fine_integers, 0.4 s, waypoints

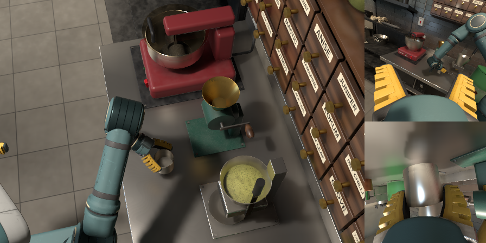R 352 -431 92, -54 -70 -46, 79 -62 1, 62. L 442 45 330, 32 -94 -9, -93 -33 14, 87. Camera -298 -351 1529, 47 -11 -87, -22 -98 0
35189,-43057,9161,21197,10244,-12779,6222,44150,4542,32953,15692,-9585,12958,8696

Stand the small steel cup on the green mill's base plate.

42435,-53293,7950,16964,14387,-10279,5266,44176,4523,32946,15693,-9586,12956,8702
